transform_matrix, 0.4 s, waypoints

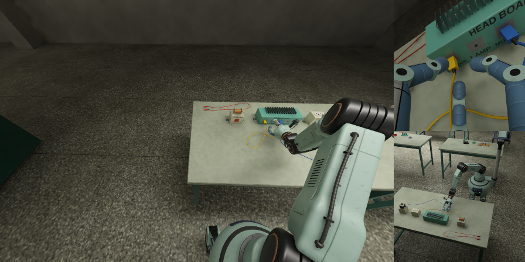R 630 -290 82, 92 -2 -39, -35 -48 -81, 32, tips 0 -24 147, 21 12 146, -21 12 147. Base. Camera 45 211 736, 62 1 -78, 1 -100 0
matrix: 0.174 -0.354 0.919 0.630 -0.880 -0.475 -0.016 -0.290 0.443 -0.806 -0.394 0.082; gripper: 0.032; thumb: 0.000 -0.024 0.147; index: 0.021 0.012 0.146; middle: -0.021 0.012 0.147
base: 0.000 0.000 0.000

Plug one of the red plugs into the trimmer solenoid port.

matrix: 0.175 -0.353 0.919 0.618 -0.880 -0.475 -0.015 -0.296 0.442 -0.806 -0.394 0.101; index: 0.020 0.012 0.147
